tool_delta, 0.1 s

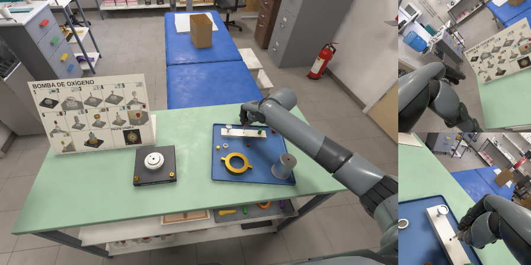R 199 591 543, -1 100 0, -44 0 90, 0, tips 16 40 123, 24 56 125, 6 51 124, -13 41 59. L -460 223 171, 0 100 -1, 43 -1 -90, 96, tips 17 13 122, 29 -106 123, 6 -107 125, -18 -107 121. Base. Head -8 50. Camera 678, 0 77 64, 100 0 0

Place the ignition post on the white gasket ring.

R527502471500499497500t501506498i500495498m500499499r500500501 L500500500 B500500500 E500500
